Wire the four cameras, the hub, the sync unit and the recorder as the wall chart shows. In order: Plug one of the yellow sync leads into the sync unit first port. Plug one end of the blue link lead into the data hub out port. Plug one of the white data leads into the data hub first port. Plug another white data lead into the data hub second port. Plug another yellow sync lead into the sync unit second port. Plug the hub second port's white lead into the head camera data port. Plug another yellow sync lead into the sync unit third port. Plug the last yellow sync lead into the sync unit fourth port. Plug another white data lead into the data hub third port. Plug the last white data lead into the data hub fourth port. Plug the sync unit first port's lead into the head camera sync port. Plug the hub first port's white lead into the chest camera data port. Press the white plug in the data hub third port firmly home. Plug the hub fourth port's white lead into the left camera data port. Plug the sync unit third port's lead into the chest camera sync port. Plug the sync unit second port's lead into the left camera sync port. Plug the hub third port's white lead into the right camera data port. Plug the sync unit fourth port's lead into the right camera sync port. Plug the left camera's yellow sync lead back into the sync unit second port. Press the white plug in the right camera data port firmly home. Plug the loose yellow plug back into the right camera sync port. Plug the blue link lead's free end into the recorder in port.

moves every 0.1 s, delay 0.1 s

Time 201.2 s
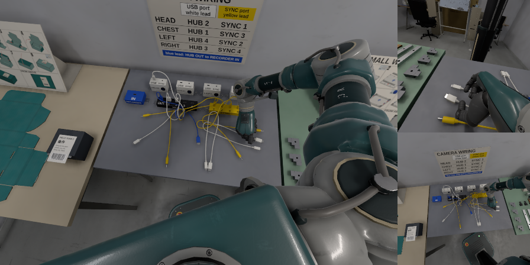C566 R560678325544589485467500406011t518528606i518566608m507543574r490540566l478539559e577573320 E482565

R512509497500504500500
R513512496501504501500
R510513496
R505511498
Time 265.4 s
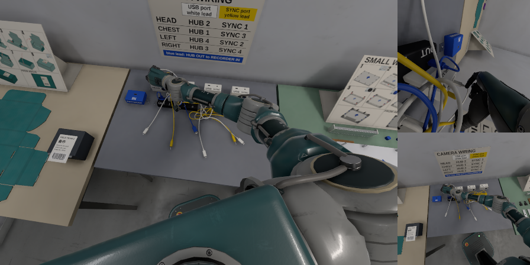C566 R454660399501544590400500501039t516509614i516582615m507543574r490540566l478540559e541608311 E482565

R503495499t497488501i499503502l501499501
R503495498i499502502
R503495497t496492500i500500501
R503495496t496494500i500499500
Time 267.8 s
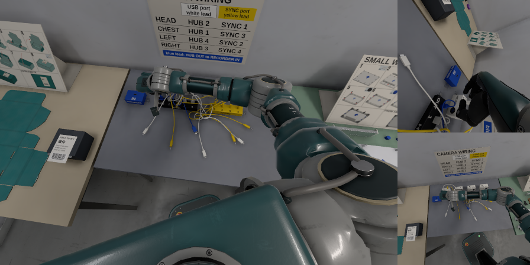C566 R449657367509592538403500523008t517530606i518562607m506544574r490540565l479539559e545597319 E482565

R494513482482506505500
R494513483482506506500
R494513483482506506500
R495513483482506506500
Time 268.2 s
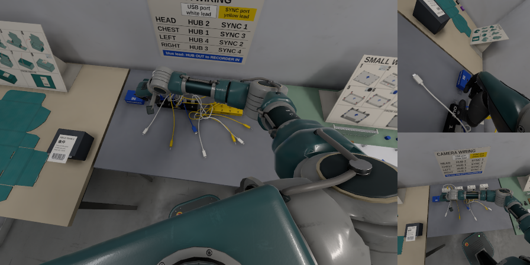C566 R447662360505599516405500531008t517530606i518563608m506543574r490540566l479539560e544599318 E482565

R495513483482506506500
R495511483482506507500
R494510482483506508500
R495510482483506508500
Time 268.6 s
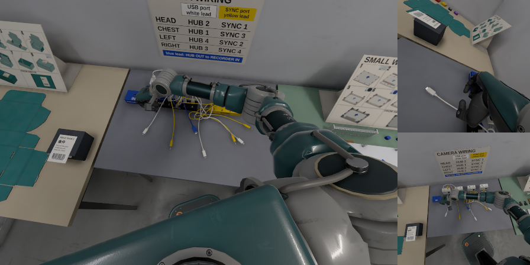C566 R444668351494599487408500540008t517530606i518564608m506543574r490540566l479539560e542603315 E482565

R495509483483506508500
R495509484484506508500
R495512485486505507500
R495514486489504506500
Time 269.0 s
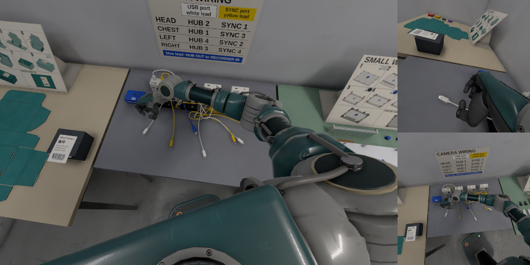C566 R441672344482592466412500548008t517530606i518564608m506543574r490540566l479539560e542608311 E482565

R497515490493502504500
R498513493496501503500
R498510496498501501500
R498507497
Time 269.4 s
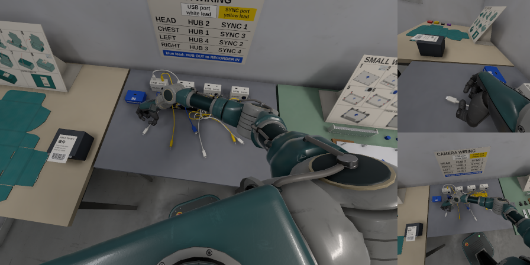C566 R440677341477588459413500550008t517530606i518564608m506543574r490540566l479539560e539611308 E482565

hold
R500501498500500500500
hold
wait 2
R498503496
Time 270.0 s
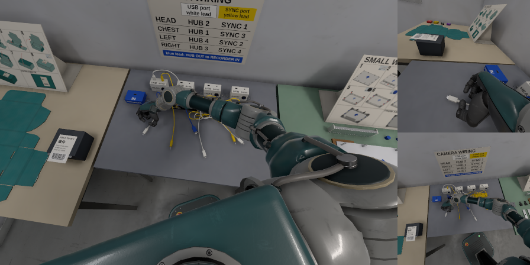C566 R440678341477588459413500550008t517530606i518564608m506543574r490540566l479539560e539612308 E482565

R496506493501499500500
R495511490501498499500
R494514489
R495515491
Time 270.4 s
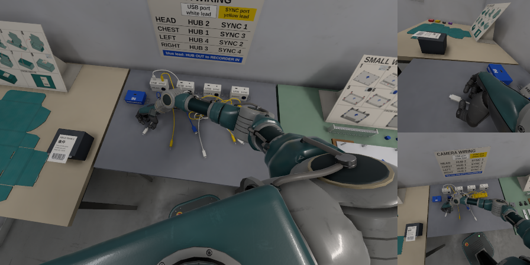C566 R439681338478589460412500548008t517530606i518564608m506543574r490540566l479539560e538613307 E482565

R497512494501500500500
R499509498
R500508499
R500506499500500500500
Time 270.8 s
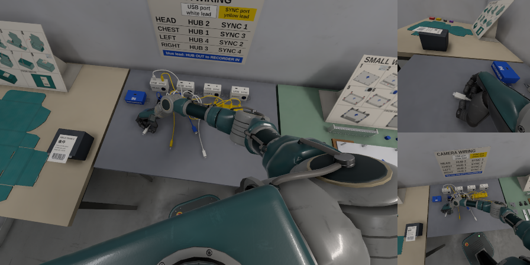C566 R438686337478589460412500548008t517530606i518564608m506543574r490540566l479539560e535614305 E482565

R499503498
hold
R499501499
Rt500502501i500497500
Rt500505501i500495500
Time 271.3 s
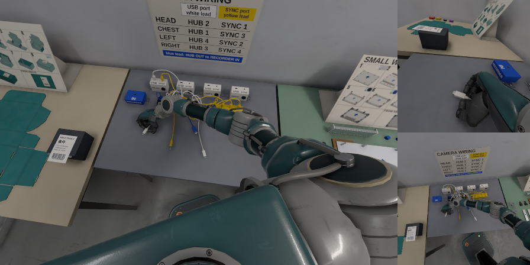C566 R438687337478589460412500548008t518530606i518563608m506543574r490540566l479539560e534615305 E482565

hold
Ri500495500
Rt499499500i500499500
Rt499500498i500497498m500500499l500501499
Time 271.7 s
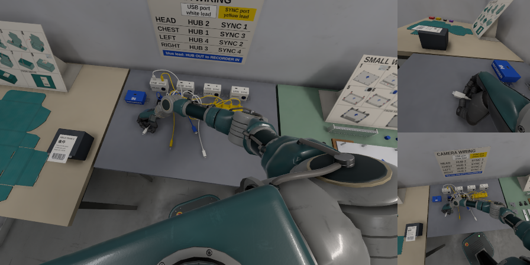C566 R438687337478589460412500548003t518534607i518559608m506543574r490540566l479539560e534615305 E482565

Rt500504497i501495497m500500497r500500497l501500497
Rt500506497i501494497
Rm500500497r500500497l501500497
Rt500507497i501493497m500500497r500500497l501500497
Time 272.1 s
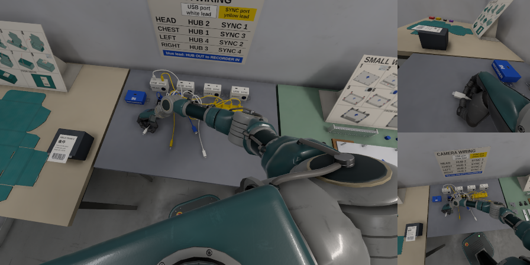C566 R438687337478589460412500548002t518534605i518558607m506543572r490540563l479539557e534615304 E482565

R500501498m500500497
Ri501492497m500500497r500500497l500500498
Rm500500497r500500497l500500498
Rt501509496i502491495m500500497
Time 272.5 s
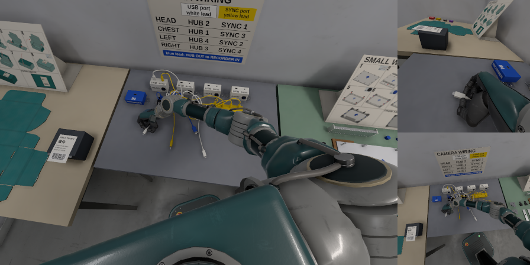C566 R438687337478589460412500548002t518534606i518558608m506543567r491540559l479539554e534615304 E482565

R500499498t501514493i503486492m500500497r499501498l500501499
R500497498t501516492i503484491l500501499
R500492499t501515493i503485492m500501498l500501499e504495505
R501486501t501510495i502489494m500501498r500501498l500501499
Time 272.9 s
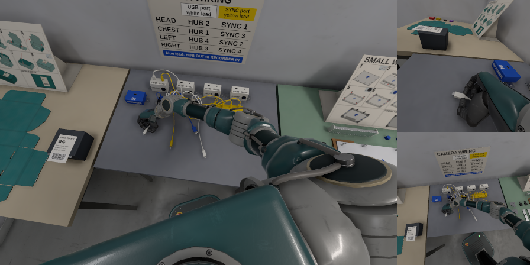C566 R438687337478589460412500548001t518534606i519558608m506543565r490540558l479540552e534615304 E482565

R502479503502499499500t501507496i501492495l500501499
R503475504504498498500m500501499r500501499l500501499
R504471507508498496500t501508496i502491495r500502499l500501499
R505469508511497495500
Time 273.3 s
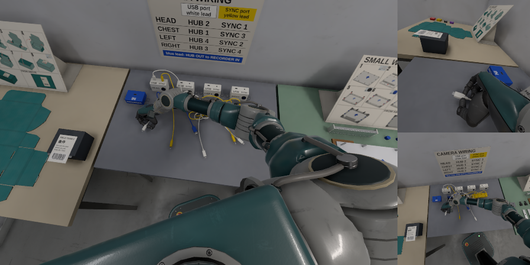C566 R439678339480591463412500547002t518534606i518558608m506545563r490541556l478541551e538612308 E482565

R506468510514496494500t501510495i502490494
R507469511516495493500t501512494i502488493
R507471512517495492500t501514493i502487492
R507473512518495492500t501515492i503485491
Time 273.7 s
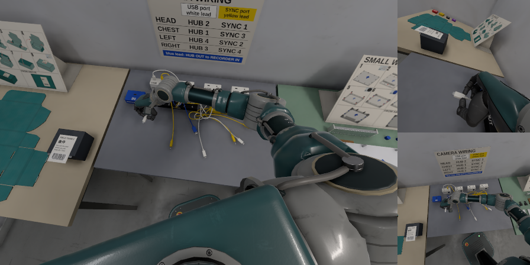C566 R443665345492599485409499541002t518534606i519558608m506545563r490543556l478542551e545604314 E482565

R507477512518495493500t502517491i503484489
R508483512518495494500t501512494i499488492
R508489512518495494500t502508496i501492494m500500499
R509493513519495494500t501507496i502492495
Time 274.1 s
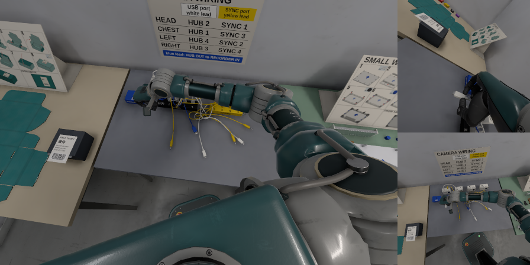C566 R447657352501599510406498534002t518534607i519557608m506545562r490543556l478542551e548600317 E482565

R510495513519495494500
R511495515519495495500m500500501e508495503
R512493516519495495500
R513491517519495495500
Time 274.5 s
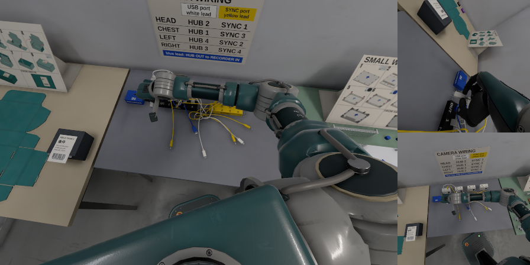C566 R451655358506594534404497527002t519534606i519557608m506545562r490543556l478542551e550599318 E482565

R513490516519496496500
R514490517519496496500
R514490517519496497500
R515490519519495497500
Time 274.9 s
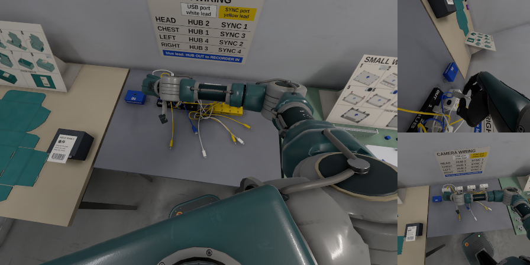C566 R457650368508579561402496519002t518534606i519557608m506545563r490543556l478542551e556598317 E482565

R517492522518495497500
R521495527518496498500
R524499532518497499500
R526503535517497499500t501509496
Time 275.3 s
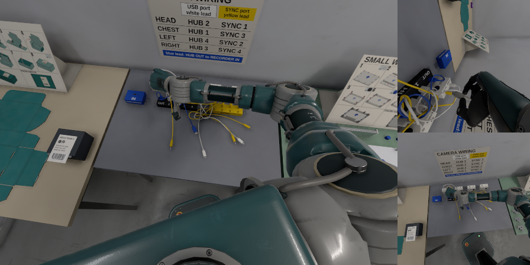C566 R464647378507563577401495512002t519534606i519557608m506545563r490543556l478542551e561598315 E482565

R525506534514497499500t501508497
R522510530511497499500
R517514523508498500500
R512517516505499500500
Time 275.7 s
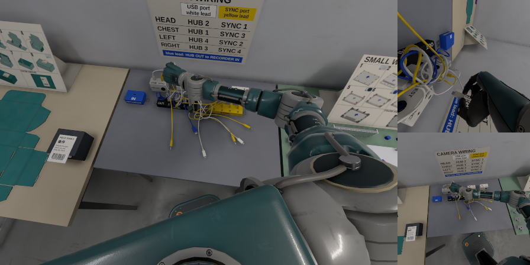C566 R475651393503547588400495507002t519534606i519557608m506545563r490543556l478542551e564603310 E482565

R507518510
R504517506
R502515504501500500500
R502512503
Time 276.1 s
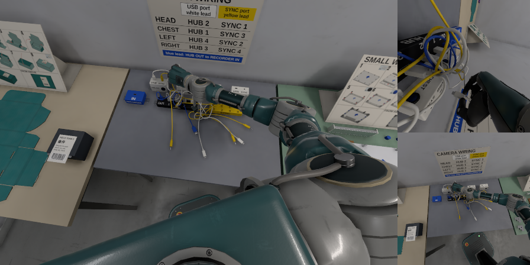C566 R477657397503546589400495506002t519534606i519557608m506545563r490543556l478542551e562607307 E482565

R501508501
R500505500
hold
hold
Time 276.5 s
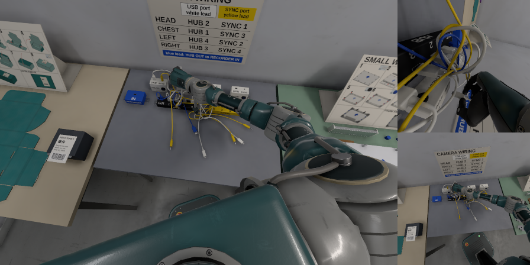C566 R477661398503545589400494506002t519534606i519557608m506545563r490543556l478542551e560610305 E482565

R500499499
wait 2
R500497499
R499495499
R499490499
R499486498e507487510
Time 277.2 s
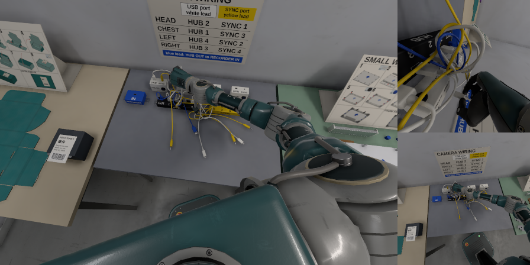C566 R478660398503545589400494506002t519534606i519557608m506545563r490543556l478542551e560609306 E482565

R500484499
R500485499
R499489498
R499492498
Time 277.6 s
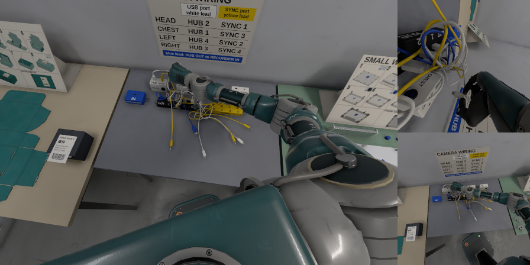C566 R478654398503545589400494506002t519534606i519557608m506545563r490543556l478542551e564604309 E482565

hold
hold
R499499499
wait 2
R499502499
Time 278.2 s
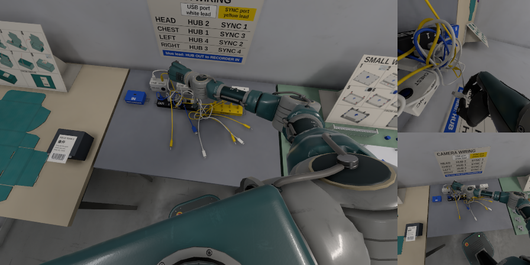C566 R478653398503545589400494506002t519534606i519557608m506545563r490543556l478542551e564603309 E482565

R499505499500500499500
R500510498
R500513498500501498500
R499516497499501498500
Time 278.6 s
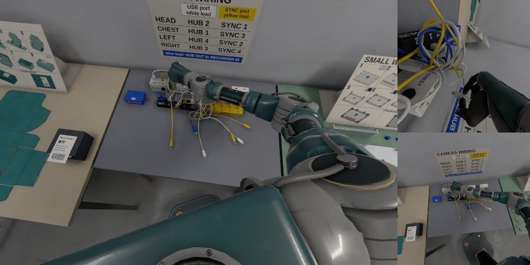C566 R478656398504545589400495507002t519534606i519557608m506545563r490543556l478542551e562605308 E482565

R499516498
R499514498500500499500
R500512498500500499500
R500509498
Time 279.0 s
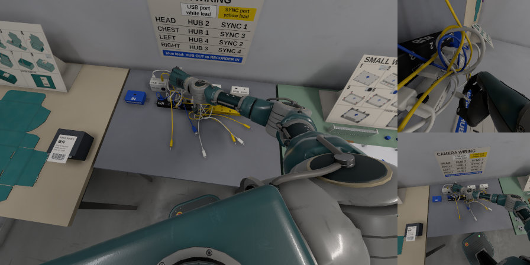C566 R478662397505546589400498507002t519534606i519557608m506545563r490543556l478542551e559609306 E482565

R499508498
R499506498t500508496
R500507498t500510495i501490495
R500507498t501512494i502488494
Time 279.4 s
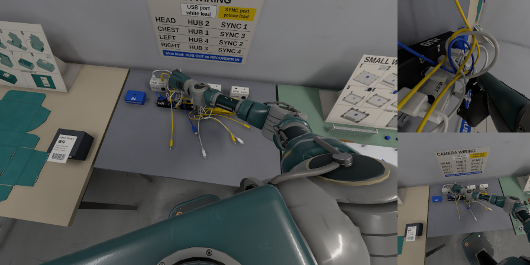C566 R477665397505546589400498507002t517534606i519558608m506545563r490543556l478542551e557610305 E482565

R500506499t502513493i502487492
Rt503515493i502485491
Rt504516492i499484490
Ri500483489
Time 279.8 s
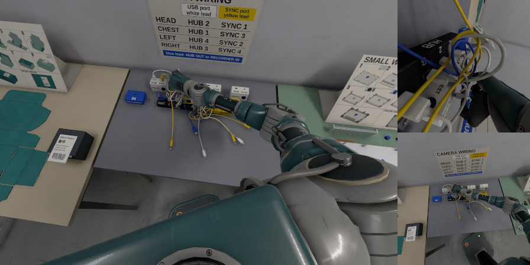C566 R477666398505546589400497507001t515535605i523557609m506545563r490543556l478542551e557611305 E482565

R501502499t505517491i503482488
hold
hold
hold
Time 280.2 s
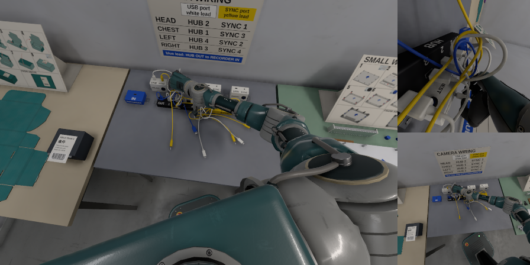C566 R477666397505546589400497507002t514535606i518558609m506545563r490543556l478542551e557611305 E482565

R499502498500500502500
R498502497500500504500
R497502496500500505500
R496502496501500505500
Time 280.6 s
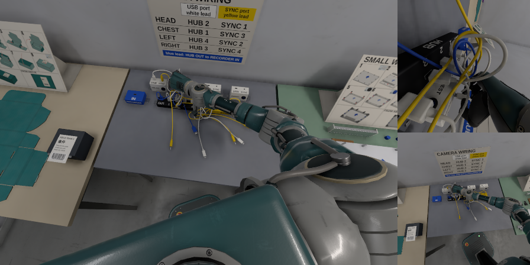C566 R477666397504546589400494507002t514535606i519558609m506545563r490543556l478542551e556614302 E482565

hold
R498502497500500502500
R501502498
R504503498
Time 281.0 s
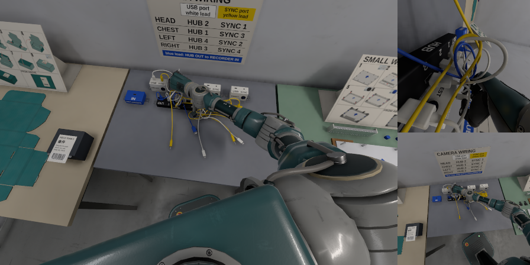C566 R476666397502546589401490507002t513535606i519558609m506545563r490543556l478542551e554616300 E482565

R504503498
hold
hold
hold
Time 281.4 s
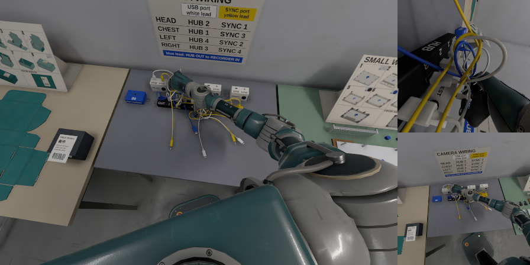C566 R477666397501546589401489507002t514535606i519558609m506545563r490543556l478542551e555617299 E482565

hold
R501502497t505516491i503484489m500500501r500500501l500500501
R501501497t504509496i501491494m500499505r500498503l500500503
R501499498t504500500i500501498m500498508r500498506l500499505
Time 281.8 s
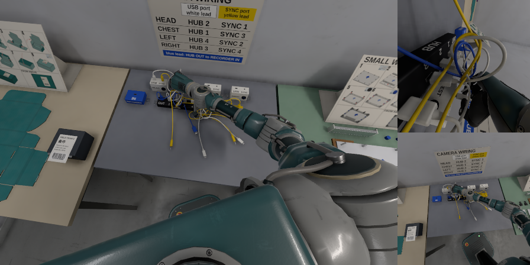C566 R477666397501546589401489507002t514535606i519558609m506545563r490543556l478542551e556617299 E482565

R501498499500500499500t504497501i500504499m500500506r500498509l501498504
R499494501500500498500t503496501i500504499m500500503l500499503
R498490502500500497500i499504499m500500502
R498487503500500497500t500499500i499501500m500500504l500500502
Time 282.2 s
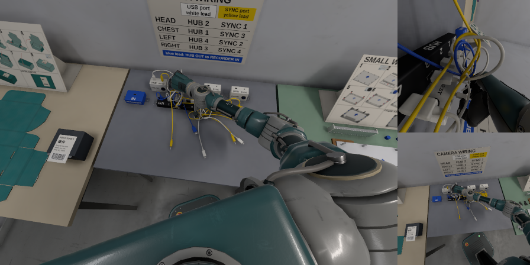C566 R478665396502546589401490507005t518532607i518561608m506544570r490540564l478540556e557615300 E482565

R499489502500500496500m500499503
Rm500500502
Ri500499500l501500501
Rl501499502
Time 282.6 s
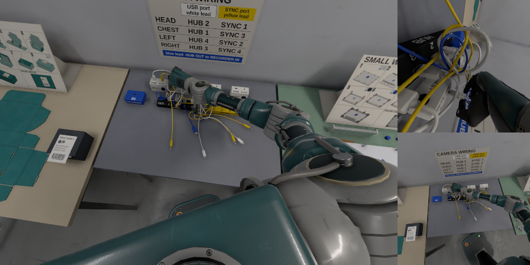C566 R477662398504546589400495507007t518531607i518563608m506543574r490540566l478540558e559609306 E482565

R500499499t500503500i501497500
Rt500505500i501495500
Ri501495500
Ri500495500
